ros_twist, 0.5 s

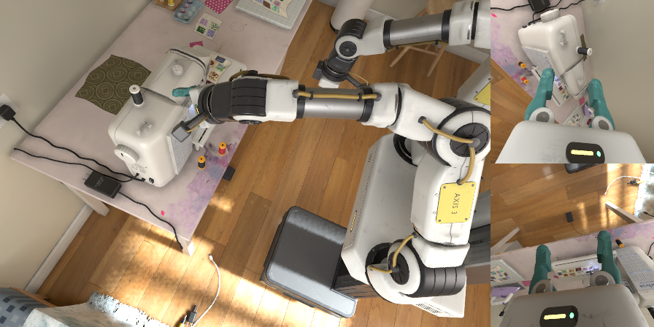R 355 -190 316, 0 0 -100, 0 100 0, 72. L 612 93 437, 70 -10 -71, 58 -50 65, 52. Camera 413 401 950, 7 -44 -90, -91 -39 12

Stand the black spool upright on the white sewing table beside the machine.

right_twist: {linear: {x: 0.000, y: 0.000, z: 0.000}, angular: {x: 0.00, y: 0.00, z: 0.00}}
right_gripper: {position: 0.072}
left_twist: {linear: {x: 0.126, y: -0.047, z: -0.026}, angular: {x: 1.05, y: -0.68, z: -0.84}}
left_gripper: {position: 0.052}
